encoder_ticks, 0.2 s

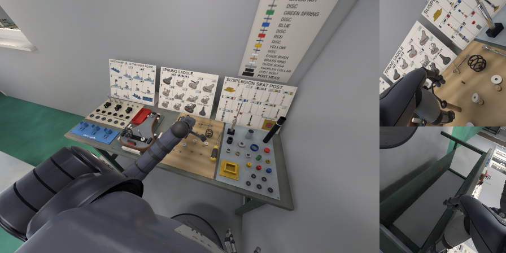R joints -50 12 -5 100 125 -31 135, 229 -164 702, 95 -2 -30, -5 98 -22, 96, tips 15 -12 123, 21 106 124, 4 106 125, -13 107 122, -28 104 102. L joints 3 21 -10 118 -6 -75 23, 516 290 881, 18 21 -96, -97 -14 -21, 64, tips 15 -7 124, 24 -86 125, 7 -86 125, -10 -40 66, -21 -39 59. Torso joints 739. Head 32 49. Camera 117 41 1447, 56 35 -75, 52 -85 0
1478,2184,1991,3183,3471,1695,3582,96,15,-12,123,21,106,124,4,106,125,-13,107,122,-28,104,102,2082,2290,1936,3395,1977,1192,2306,64,15,-7,124,24,-86,125,7,-86,125,-10,-40,66,-21,-39,59,739,2407,2602

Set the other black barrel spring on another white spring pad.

1478,2184,1991,3183,3472,1694,3582,96,15,-12,123,21,106,124,4,106,125,-13,107,122,-28,104,102,2158,2227,1878,3306,1924,1200,2318,64,15,-7,124,23,-86,125,7,-87,125,-10,-40,66,-21,-39,59,739,2407,2602
